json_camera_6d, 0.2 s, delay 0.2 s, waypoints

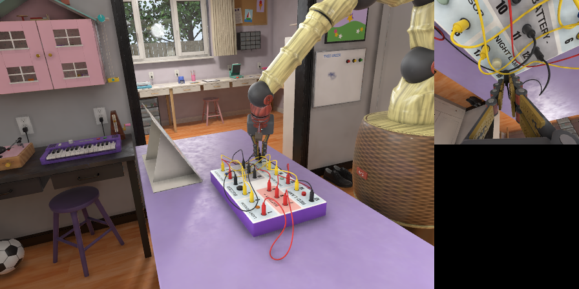R 169 33 1057, 11 70 70, -99 -2 17, 10. Base. Camera 490, -6 -94 -34
{"arm": {"position": [0.169, 0.033, 1.057], "rotation": [-0.134, 0.712, -0.689, -0.985, -0.022, 0.170], "gripper": 0.010}, "base": [0.000, 0.000, 0.000]}

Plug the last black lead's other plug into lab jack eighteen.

{"arm": {"position": [0.171, 0.045, 1.063], "rotation": [-0.137, 0.686, -0.714, -0.985, -0.019, 0.172], "gripper": 0.002}, "base": [0.000, 0.001, 0.000]}
